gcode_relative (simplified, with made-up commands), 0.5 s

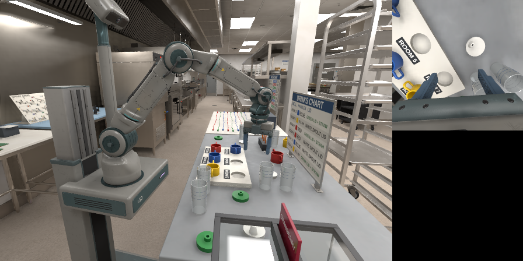R 581 194 126, -1 1 -100, 96 -29 -1, 82. Base. Camera 537 -639 422, -25 93 -26, 97 25 0

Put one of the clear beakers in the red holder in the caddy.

G91 G1 X34.0 Y-79.8 Z3.0 A0.0 B-0.2 C-8.4 S82.3
